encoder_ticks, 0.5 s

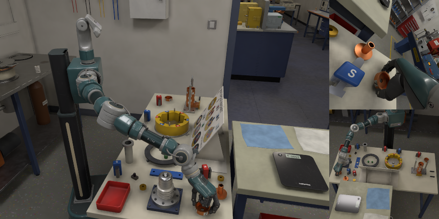R joints 92 70 -119 45 90 -37 15, 526 -720 820, -12 -14 -98, 82 -57 -2, 51, tips 15 13 124, 23 79 125, 6 80 125, -10 40 62, -20 39 56. Torso joints 622. Base. Camera 283 -1399 1601, 12 88 -46, 99 -13 0
3091,2844,691,2561,3075,1627,2218,51,15,13,124,23,79,125,6,80,125,-10,40,62,-20,39,56,622,0,0,2048

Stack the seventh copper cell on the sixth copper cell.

3210,2888,675,2672,2962,1540,2294,36,16,33,122,22,69,125,6,69,124,-9,41,58,-21,40,52,622,0,0,2048
